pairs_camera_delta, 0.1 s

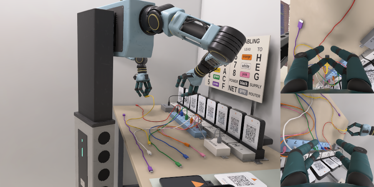R 219 -19 1213, -44 58 69, -38 -81 45, 43, tips 19 -30 131, 19 30 131, -19 30 131, -19 -30 131. L 24 6 1494, 8 100 2, 79 -7 61, 15, tips 18 16 131, 19 -16 131, -19 -8 129, -19 8 129. Base. Camera 407, 3 -98 -18

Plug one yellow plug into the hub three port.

R: position x=-1 y=+0 z=+1 rotation rx=+0.0 ry=+0.0 rz=+0.1 grip=+1 thumb thumb_x=+0 thumb_y=-1 thumb_z=+0 index index_x=+0 index_y=+0 index_z=+0 middle middle_x=+0 middle_y=+0 middle_z=+0 ring ring_x=+0 ring_y=+0 ring_z=+0 | L: position x=+45 y=+8 z=-60 rotation rx=-7.7 ry=+1.2 rz=-5.5 grip=+1 thumb thumb_x=+0 thumb_y=+0 thumb_z=+0 index index_x=+0 index_y=+0 index_z=+1 middle middle_x=+0 middle_y=+15 middle_z=-8 ring ring_x=+0 ring_y=-15 ring_z=-8 | base forward=+0 left=+0 turn_left=+0.0
